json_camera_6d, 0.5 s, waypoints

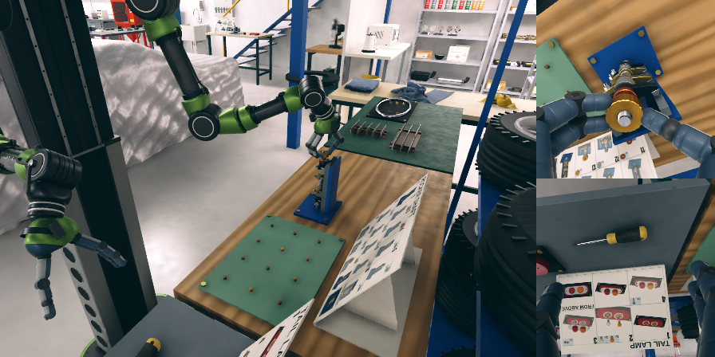R -358 207 649, 49 86 16, 50 -43 75, 126, tips 0 -75 146, 12 74 147, -12 74 147. L 189 -76 1116, -1 87 48, 89 -21 41, 25, tips 0 22 129, 12 -21 131, -12 -20 131. Base. Camera 1581, 1 -87 -49
{"right": {"position": [-0.358, 0.207, 0.649], "rotation": [-0.711, 0.290, 0.640, 0.504, -0.425, 0.752], "gripper": 0.126, "thumb": [0.000, -0.075, 0.146], "index": [0.012, 0.074, 0.147], "middle": [-0.012, 0.074, 0.147]}, "left": {"position": [0.189, -0.076, 1.116], "rotation": [-0.463, -0.435, 0.772, 0.887, -0.214, 0.410], "gripper": 0.025, "thumb": [0.000, 0.022, 0.129], "index": [0.012, -0.021, 0.131], "middle": [-0.012, -0.020, 0.131]}, "base": [0.000, 0.000, 0.000]}

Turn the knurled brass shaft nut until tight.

{"right": {"position": [-0.358, 0.206, 0.650], "rotation": [-0.714, 0.298, 0.634, 0.496, -0.424, 0.758], "gripper": 0.126, "thumb": [0.000, -0.075, 0.146], "index": [0.012, 0.074, 0.147], "middle": [-0.012, 0.074, 0.147]}, "left": {"position": [0.189, -0.077, 1.115], "rotation": [-0.242, -0.472, 0.848, 0.970, -0.115, 0.213], "gripper": 0.011, "thumb": [0.000, 0.003, 0.118], "index": [0.012, -0.006, 0.124], "middle": [-0.012, -0.007, 0.123]}, "base": [0.000, 0.000, 0.000]}
